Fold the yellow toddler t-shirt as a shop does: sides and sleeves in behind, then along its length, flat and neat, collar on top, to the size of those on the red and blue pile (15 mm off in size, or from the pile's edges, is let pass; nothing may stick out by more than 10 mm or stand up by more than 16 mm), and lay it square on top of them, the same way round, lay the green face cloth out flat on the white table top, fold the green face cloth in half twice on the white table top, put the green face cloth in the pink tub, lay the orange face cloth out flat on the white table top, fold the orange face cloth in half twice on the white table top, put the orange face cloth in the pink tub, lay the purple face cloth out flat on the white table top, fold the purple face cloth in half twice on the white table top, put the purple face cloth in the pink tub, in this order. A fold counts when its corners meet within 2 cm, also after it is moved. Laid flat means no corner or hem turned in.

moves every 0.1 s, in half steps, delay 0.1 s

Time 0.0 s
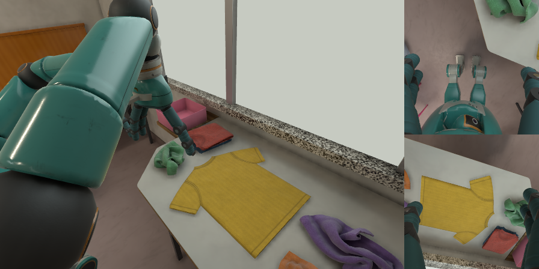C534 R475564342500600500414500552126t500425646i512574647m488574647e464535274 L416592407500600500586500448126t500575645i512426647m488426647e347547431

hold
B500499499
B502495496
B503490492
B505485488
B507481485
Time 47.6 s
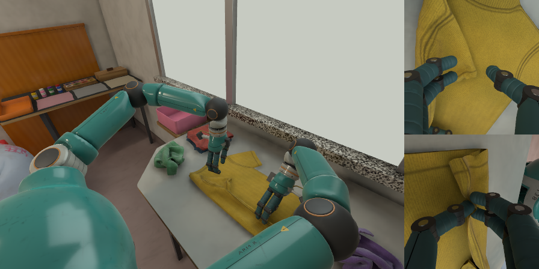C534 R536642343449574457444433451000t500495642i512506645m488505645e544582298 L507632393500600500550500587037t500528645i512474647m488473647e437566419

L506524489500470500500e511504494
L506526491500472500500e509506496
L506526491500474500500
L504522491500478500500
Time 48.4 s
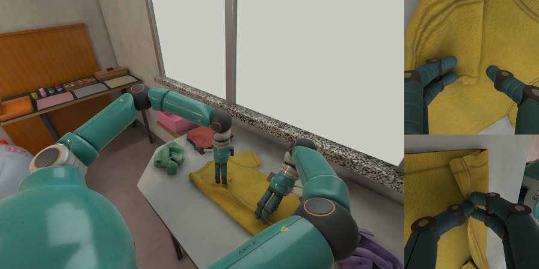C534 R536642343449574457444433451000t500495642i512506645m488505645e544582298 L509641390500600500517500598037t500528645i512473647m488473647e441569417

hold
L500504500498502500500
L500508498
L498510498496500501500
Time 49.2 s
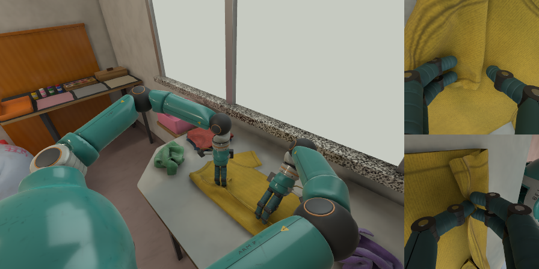C534 R536642343449574457444433451000t500495642i512506645m488505645e544582298 L508644389500600497518503598037t500528645i512473647m488473647e441571418

hold
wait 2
L498502498t500499500i500502500m500502500
L499504496t500493498i500506498m500506498
L499504496t500499500i500502500m500502500
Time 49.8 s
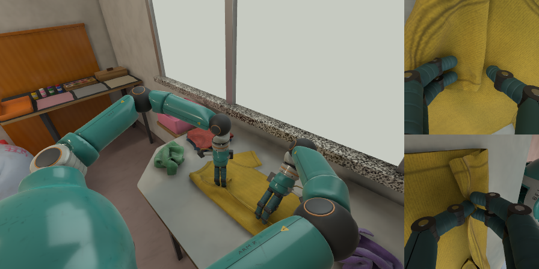C534 R536642343449574457444433451000t500495642i512506645m488505645e544582298 L508644388500600497518503598036t500527645i512474647m488474647e441571418

L499502496t500490498i500508498m500508498
L499500496t500483494i500514496m500514496
L499500494t500477491i500518494m500519494
L499500494t500481492i500516495m500516495
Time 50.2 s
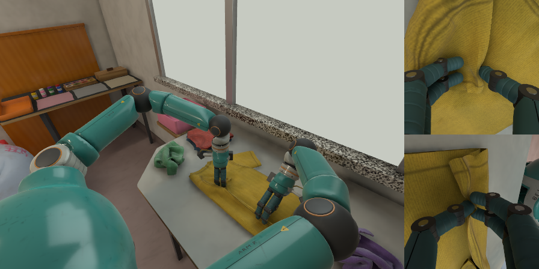C534 R536642343449574457444433451000t500495642i512506645m488505645e544582298 L508645387500600497518503598012t500514642i512485644m488485644e441571418

L499500496t500488496i500511497m500511497
L499500496t500494499m500507499
L499500496t500493498i500508498m500508498
L499500494t500493498i500508498
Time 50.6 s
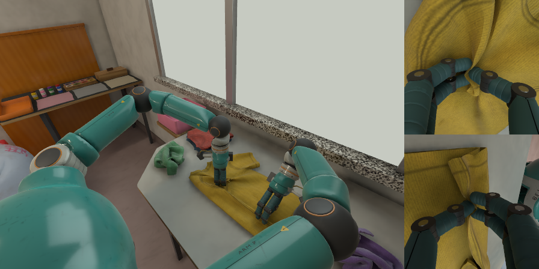C534 R536642343449574457444433451000t500495642i512506645m488505645e544582298 L507645386500600497518503598000t500505639i512492643m488493643e441571418

L499500494t500491497i500509497m500509497
L499500494t500490496i500510496m500510496
L499500496t500489495i500511495m500512495
L499500496t500488494i500513495m500513495
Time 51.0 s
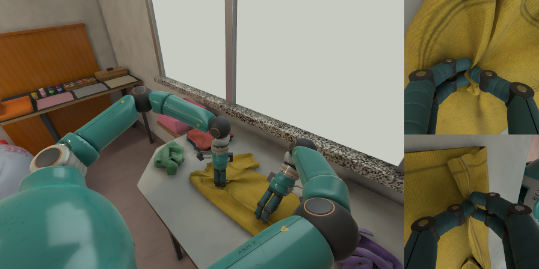C534 R536642343449574457444433451000t500495642i512506645m488505645e544582298 L507645385500600497518503598000t500505641i512493644m488493644e442571418

L499500496
L499502494t500487493m500513494
Lt500486493i500513494m500513494
L500500498
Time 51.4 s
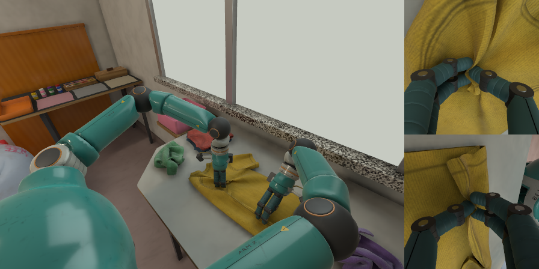C534 R536642343449574457444433451000t500495642i512506645m488505645e544582298 L507645384500600497518503598000t500505641i512494644m488494645e442571417

L500500498m500514494
Li500514494
Lt500486492m500514493
Lt500485492m500514493
Li500514493
hold
hold
Lm500515493
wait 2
L499502504
L501502506500498500500
L502500511500496500500
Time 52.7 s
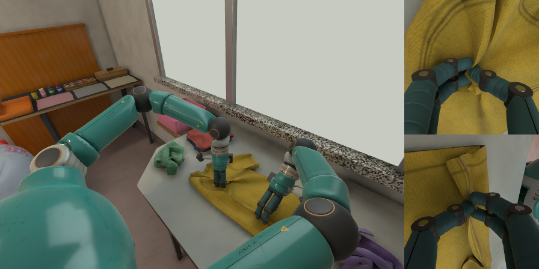C534 R536642343449574457444433451000t500495642i512506645m488505645e544582298 L507645384500600497518503598000t500505642i512494645m488494645e442571417

L502500511500494500500
L502500513
L502500513500496500500i500515493
L502500513500496500500
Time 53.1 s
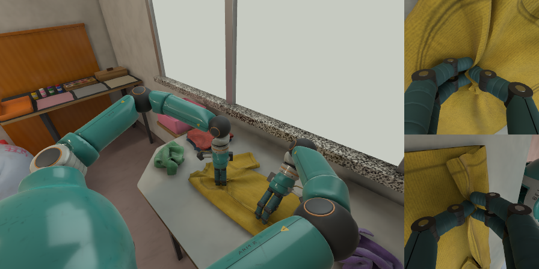C534 R536642343449574457444433451000t500495642i512506645m488505645e544582298 L508645387500600497514503599000t500505642i512494645m488494645e441571418

L502500511500496500500
L502500511500496500500
L500500508500496500500
hold
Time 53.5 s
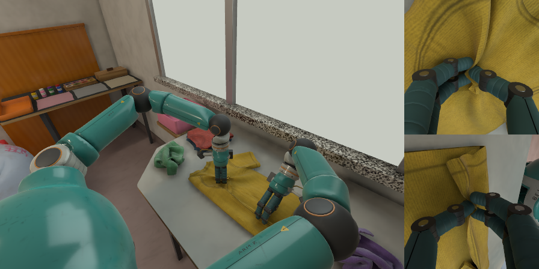C534 R536642343449574457444433451000t500495642i512506645m488505645e544582298 L508645389500600497511503599000t500505642i512494645m488494645e441571418

hold
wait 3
L501500504
L502500509500498500500
L504502513500496500500
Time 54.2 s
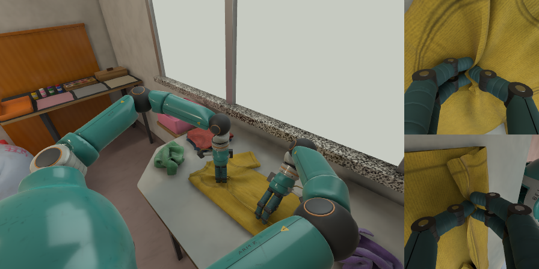C534 R536642343449574457444433451000t500495642i512506645m488505645e544582298 L508645390500600497511503599000t500505642i512494645m488494645e441571419

L504502513500494500500
L504500513500494500500
L504500513500494500500
L502500513500494500500
